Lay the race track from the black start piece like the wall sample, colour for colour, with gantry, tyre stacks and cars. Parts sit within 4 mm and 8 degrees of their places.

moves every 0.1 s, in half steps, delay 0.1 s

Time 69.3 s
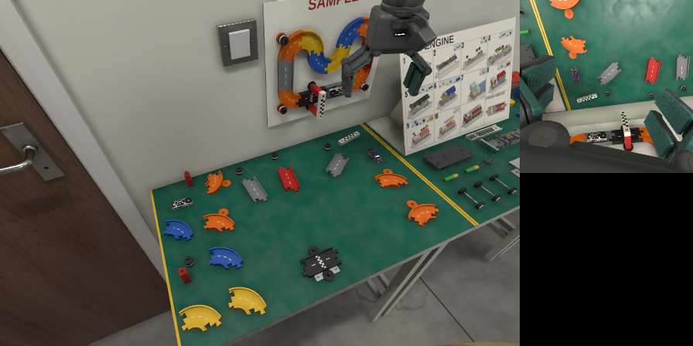C546 R554573379500600500400500503112e639488298

hold
B495500506
B482500520
R498498496 B467499539
R493494493 B456498553
B451497558
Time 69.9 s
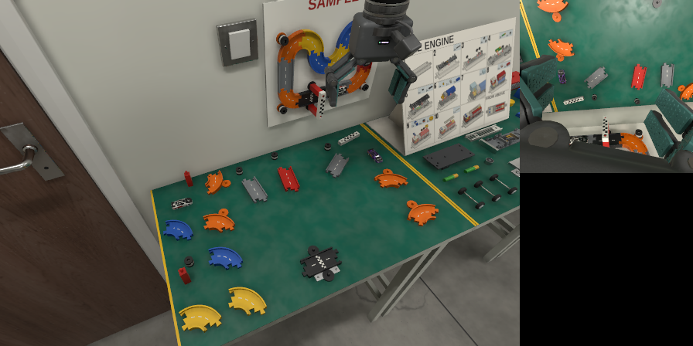C546 R538573367499600500400499493112e631488295

R498500500 B455498552
B464499540
R502500502 B480499522
hold
R504504506
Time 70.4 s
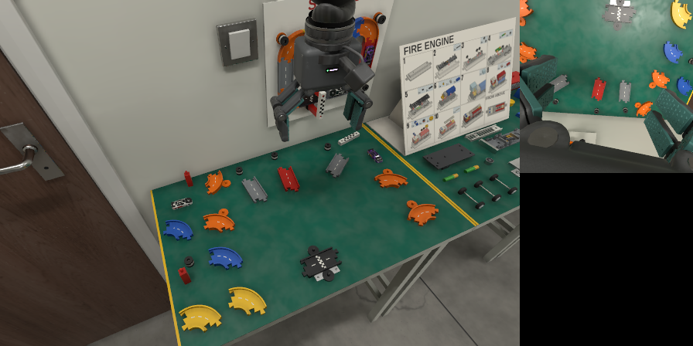C546 R520573350500600501402500481112e621488291

R504500502
hold
hold
hold
hold
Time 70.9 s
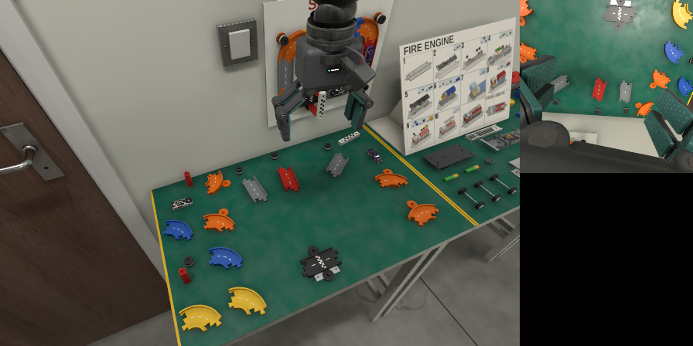C546 R521573351500600500402500481112e622488291

hold
hold
R502500504500500500460
R514498525500504500460
R526496550500510500460
R543498583500516500460e510518523
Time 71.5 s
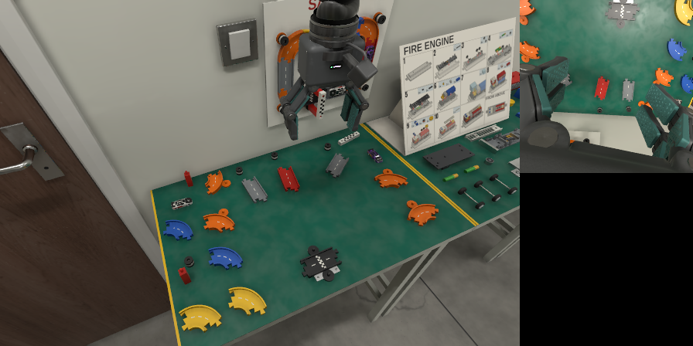C546 R524572356499600500401499485070e622489292

R557502606500522500480e511524531
R561510616500526500500e505526536
R561522612500530498500e497528536
R552556598502532498500e493530541
R543588583502534500500e489534543
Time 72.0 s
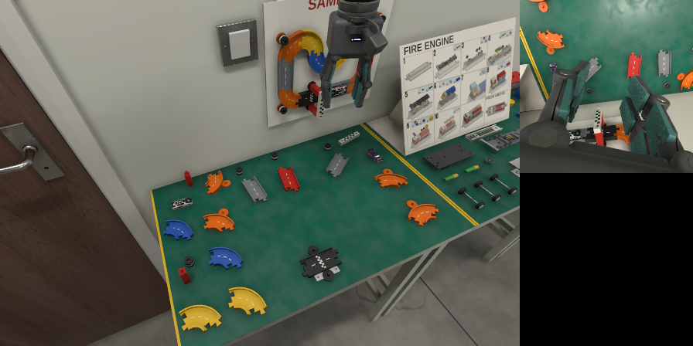C546 R540578384500600500400500509051e623497302

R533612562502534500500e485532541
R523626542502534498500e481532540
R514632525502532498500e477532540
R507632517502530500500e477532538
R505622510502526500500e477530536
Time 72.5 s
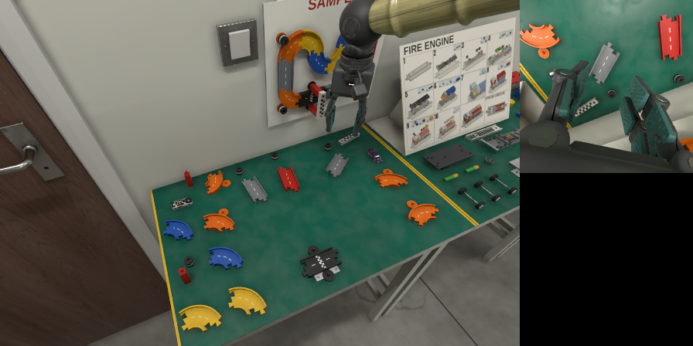C546 R546611396500600500408500539051e619506313

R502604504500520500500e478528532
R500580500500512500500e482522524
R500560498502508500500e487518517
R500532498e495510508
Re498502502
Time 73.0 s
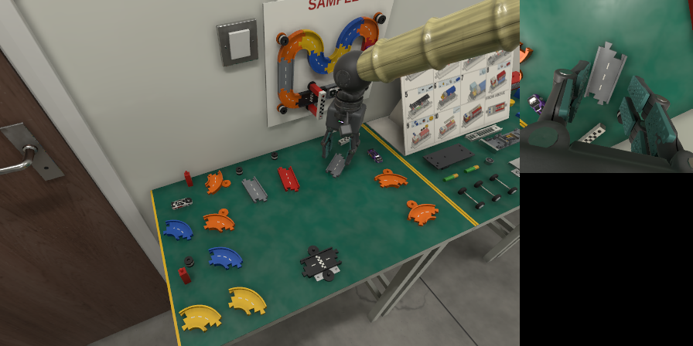C546 R547631397500600500413500549051e614512319

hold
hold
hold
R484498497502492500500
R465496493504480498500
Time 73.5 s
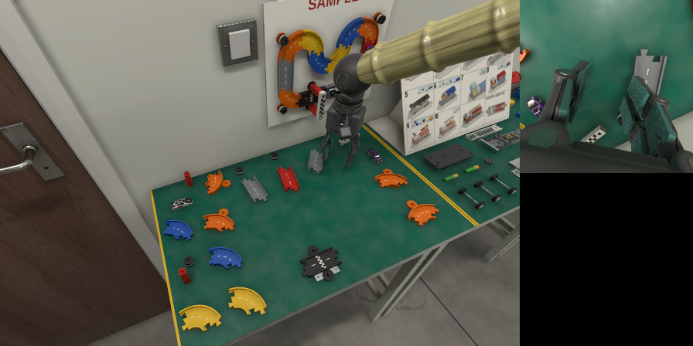C546 R545631396500600501412500547051e614511319

R451496494508470495500
R446500500510466497500
R453506510508472497500
R461510517506482500500e475516516
R477508512504492500500
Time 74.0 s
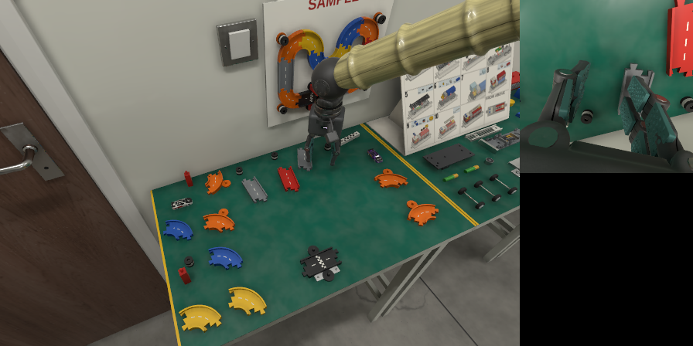C546 R533631398502600507403500524051e605512321

hold
hold
hold
hold
R484496499502488500500
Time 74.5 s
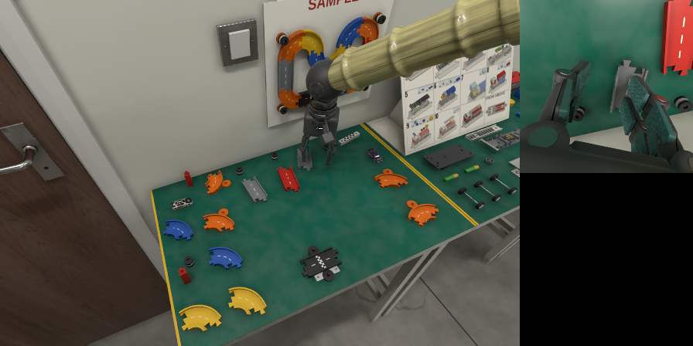C546 R532632398502600508403500523051e605513322

R468490501506476500500
R462496507508476499500
R465504515506480500500
R479506512504488500500
R492502505
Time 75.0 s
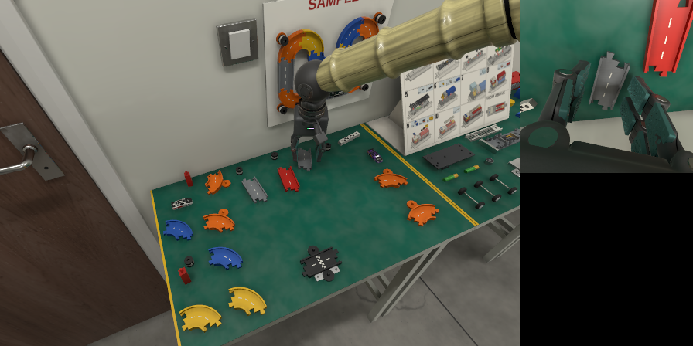C546 R524632401501599513400500506051e601514323

hold
hold
R500514500
R500526500e499514510
R500528500e499514512
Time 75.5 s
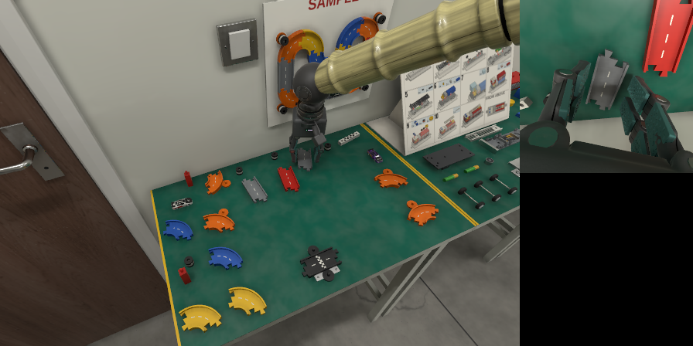C546 R524634400501599514400500505051e600515324

R500522500e499510508
R500512498
R500504498500502500485
R500500500
R500500500500500500500
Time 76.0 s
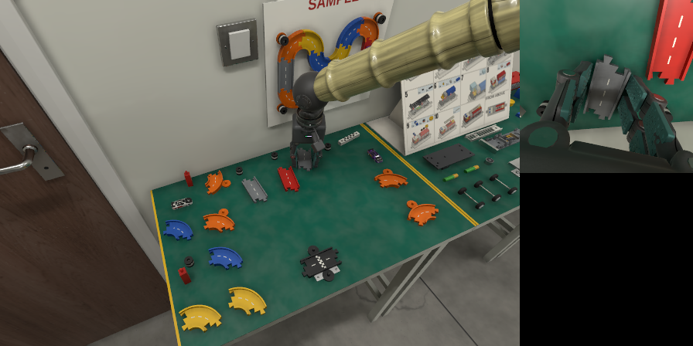C546 R524637400501599514400500506040e600516325

hold
R500496498500498500500
R502472494500488500500
R505446484500476500500
R514440453500456500500e568476475
R526454422500438500500e594480470
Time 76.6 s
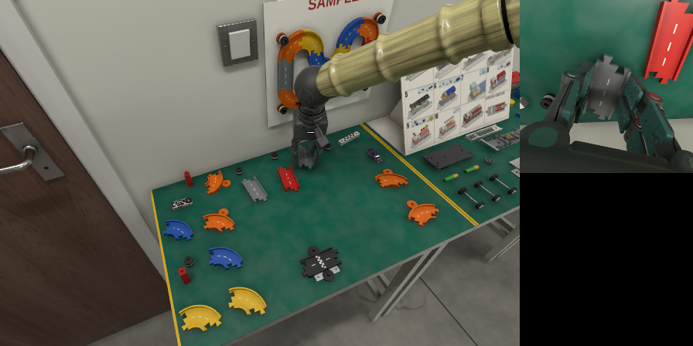C546 R525630398499599514400500493040e607513321

R531476409498428500500e602492474
R529490409498426500500e599504482
R527498414498426500500e593516487
R526500418498426500500e587522489
R526500418498428500500e584528491
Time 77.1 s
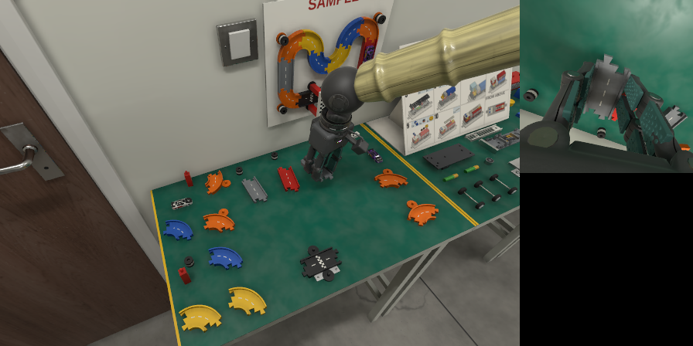C546 R533625374491599511426501433040e633514315

R526502418498426500500e580532492
R528502418498426500500e575534490
R528500418498426500500e571536490
R527500414498426500500e567536489
R529502409498428500500e563536489
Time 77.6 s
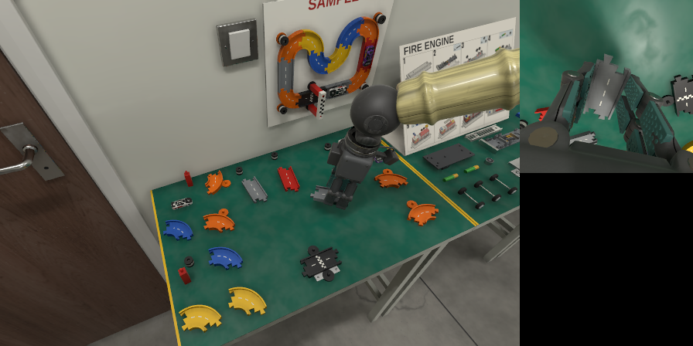C546 R540625352486599503485501401040e653522312

R531510409498432500500e555534490
R527522416498440500500e544532495
R517536442498456498500e523530506
R508542471498472498500
R501530492
